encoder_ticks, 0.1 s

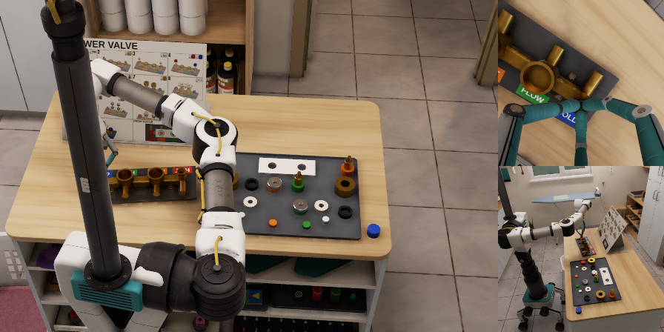R joints 95 -10 -84 64 -93 96 144, 485 246 69, 0 0 -100, -34 94 0, 4, tips 0 -8 199, 7 4 200, -8 4 199. Torso joints 302. Base. Camera -690 -415 1495, 66 14 -74, 21 -98 1
3126,1931,1097,2771,995,3141,3687,4,0,-8,199,7,4,200,-8,4,199,302,0,0,2048

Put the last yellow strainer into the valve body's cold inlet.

3129,1931,1099,2770,996,3143,3686,14,0,-15,199,13,8,200,-13,7,199,302,0,0,2048
